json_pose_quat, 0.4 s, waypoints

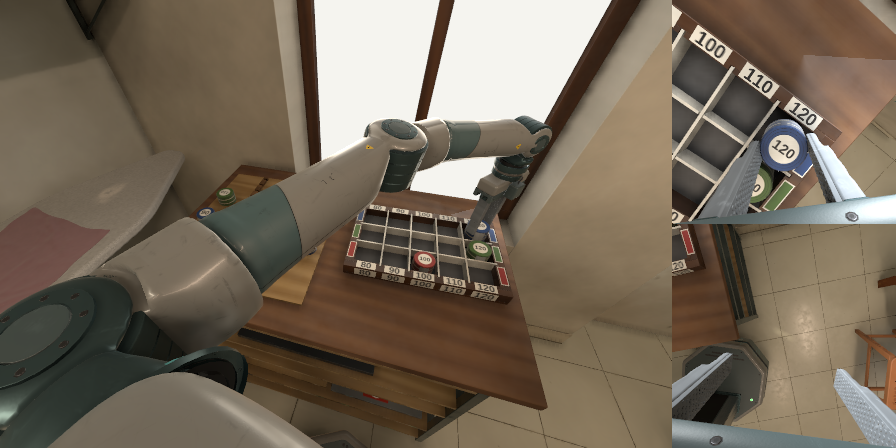R 473 -339 283, 0 0 -100, 0 -100 0, 128. L 788 18 68, 0 0 -100, 92 -40 0, 57. Base. Head 35 43. Camera 124 45 578, 59 42 -69, 57 -82 0
{"right": {"position": [0.473, -0.339, 0.283], "rotation": [0.001, -1.000, 0.000, 0.001], "gripper": 0.128}, "left": {"position": [0.788, 0.018, 0.068], "rotation": [0.002, 0.838, 0.546, 0.000], "gripper": 0.057}, "base": [0.000, 0.000, 0.000], "head": [0.608, 0.759]}

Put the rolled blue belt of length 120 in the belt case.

{"right": {"position": [0.473, -0.340, 0.283]}, "left": {"position": [0.788, 0.018, 0.052], "rotation": [0.002, 0.837, 0.547, 0.001], "gripper": 0.047}}
